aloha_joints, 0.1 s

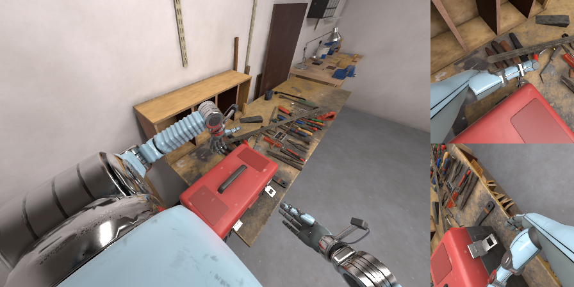R joints 31 52 -67 113 36 -26 151, 407 25 144, -2 100 1, 54 2 -84, 108, tips 16 23 126, 27 183 112, 6 192 117, -14 184 111, -40 174 81. L joints 7 50 0 115 49 -92 111, 446 309 199, 22 -77 -61, -27 -64 72, 97, tips 110 -75 71, 27 -184 111, 5 -192 117, -15 -186 109, -42 -176 76. Torso joints 573. Camera 73 57 685, 51 49 -71, 70 -72 0
[0.127, 0.867, 0.001, 2.006, 0.856, -1.611, 1.931, 0.90, 0.110, -0.075, 0.071, 0.027, -0.184, 0.111, 0.005, -0.192, 0.117, -0.015, -0.186, 0.109, -0.042, -0.176, 0.076, 0.537, 0.900, -1.170, 1.972, 0.631, -0.447, 2.637, 1.00, 0.016, 0.023, 0.126, 0.027, 0.183, 0.112, 0.006, 0.192, 0.117, -0.014, 0.184, 0.111, -0.040, 0.174, 0.081, 0.573]

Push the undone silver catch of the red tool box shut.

[0.111, 0.843, -0.029, 2.005, 0.817, -1.583, 1.938, 0.90, 0.110, -0.074, 0.070, 0.027, -0.184, 0.110, 0.005, -0.192, 0.117, -0.015, -0.186, 0.109, -0.042, -0.176, 0.076, 0.476, 0.833, -1.109, 1.953, 0.595, -0.519, 2.616, 1.00, 0.016, 0.023, 0.126, 0.027, 0.183, 0.112, 0.006, 0.192, 0.117, -0.014, 0.184, 0.111, -0.040, 0.174, 0.081, 0.574]
